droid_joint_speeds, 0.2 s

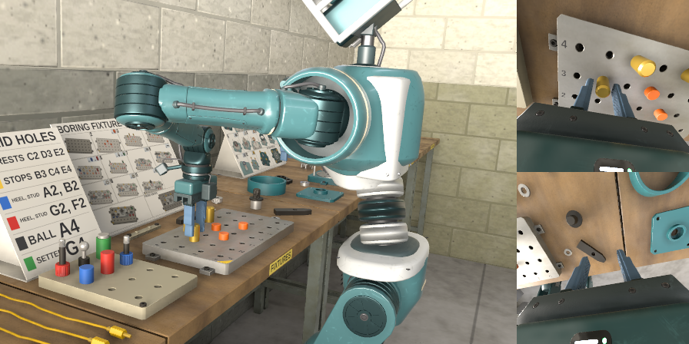R joints 94 84 -88 128 -86 95 -135, 331 -340 166, 0 0 -100, 0 -100 0, 50. L joints 96 42 -114 123 82 -71 82, 352 146 54, 0 0 -100, 0 -100 0, 34. Torso joints 431. Base. Camera -266 1133 431, 42 -89 -20, -90 -44 6

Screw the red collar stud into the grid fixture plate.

[0.00, 0.00, 0.00, 0.00, 0.00, 0.00, 0.00, 0.55, 0.15, 0.07, 0.12, 0.07, 0.21, -0.14, -0.05, 0.69, 0.000, 0.000, 0.000, 0.00]
